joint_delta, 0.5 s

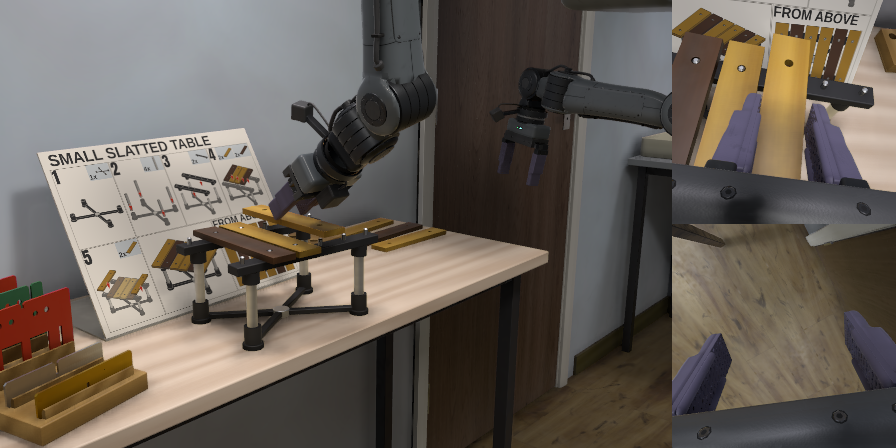R joints -11 -4 -2 112 15 -93 90, 395 -223 111, 14 8 -99, 96 -25 11, 94. L joints 26 98 -115 110 52 -6 -102, 254 543 171, 79 0 -61, 1 -100 1, 38. Torso joints 574. Base. Camera -634 1214 415, 74 -63 -24, -65 -76 0

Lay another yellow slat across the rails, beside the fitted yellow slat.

L497484495487511492499490
